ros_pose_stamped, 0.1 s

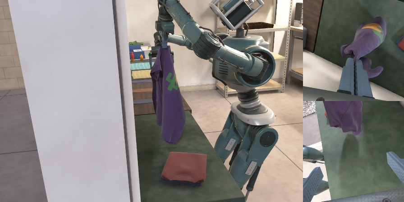R 385 -231 1138, 9 70 -71, 99 -14 0, 110. L 414 55 1304, 5 -28 -96, -9 95 -28, 2. Base. Camera 654 1480 1555, -11 -93 -34, -99 13 -5
right_pose: {position: {x: 0.3853, y: -0.2307, z: 1.1384}, orientation: {x: -0.698, y: -0.606, z: -0.286, w: 0.251}}
right_gripper: {position: 0.1100}
left_pose: {position: {x: 0.4144, y: 0.0550, z: 1.3043}, orientation: {x: -0.050, y: 0.989, z: -0.141, w: 0.017}}
left_gripper: {position: 0.0022}
base: {forward: 0.0000, left: 0.0000, turn_left: 0.000}

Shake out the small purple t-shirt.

right_pose: {position: {x: 0.3851, y: -0.2307, z: 1.1384}, orientation: {x: -0.698, y: -0.606, z: -0.286, w: 0.251}}
left_pose: {position: {x: 0.4144, y: 0.0558, z: 1.3007}, orientation: {x: 0.012, y: 0.991, z: -0.130, w: 0.039}}
left_gripper: {position: 0.0004}
base: {forward: -0.0001, left: 0.0001, turn_left: 0.000}
